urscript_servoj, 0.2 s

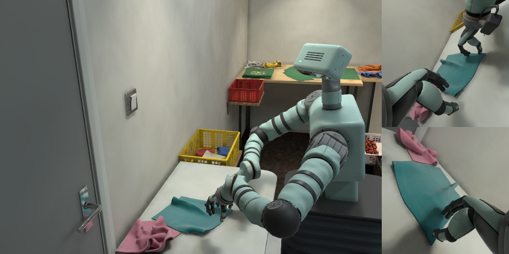R joints 61 20 -79 103 54 -115 136, 419 27 142, 3 0 -100, 100 -8 3, 36, tips 13 15 105, 18 63 105, 3 63 105. L joints 37 77 -51 131 60 -53 51, 407 212 216, 3 -3 -100, -81 58 -4, 37, tips 13 -14 105, 18 -64 105, 3 -65 105. Torso joints 243. Base. Camera 153 1308 997, 28 -89 -36, -96 -28 -3
servoj([1.0588, 0.3425, -1.3776, 1.8030, 0.9452, -2.0152, 2.3821]) # right
rq_move(142) # right
set_thumb([0.013, 0.015, 0.105]) # right
set_index([0.018, 0.063, 0.105]) # right
set_middle([0.003, 0.063, 0.105]) # right
servoj([0.6492, 1.3497, -0.8889, 2.2849, 1.0398, -0.9227, 0.8911]) # left
rq_move(137) # left
set_thumb([0.013, -0.014, 0.105]) # left
set_index([0.018, -0.064, 0.105]) # left
set_middle([0.003, -0.065, 0.105]) # left
set_torso([0.243])
set_base([0.000, 0.000, 0.0000])

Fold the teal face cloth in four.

servoj([1.0371, 0.3176, -1.3889, 1.7543, 0.9166, -2.0056, 2.4023]) # right
rq_move(143) # right
set_thumb([0.012, -0.014, 0.105]) # left
set_base([0.000, 0.000, 0.0001])
